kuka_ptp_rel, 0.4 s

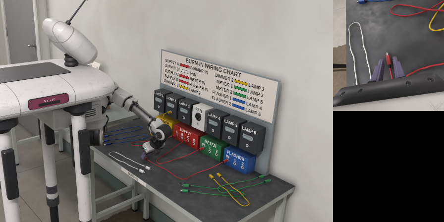R joints -52 105 110 130 -81 -100 -167, 598 78 22, -1 59 -81, 100 2 0, 25. Torso joints 593. Camera -460 -1277 922, 62 70 -35, 76 -65 4

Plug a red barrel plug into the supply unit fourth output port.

PTP_REL {A1 0.03, A2 -0.05, A3 0.03, A4 -0.04, A5 0.02, A6 -0.01, A7 -0.03}
GRIP(0.0)
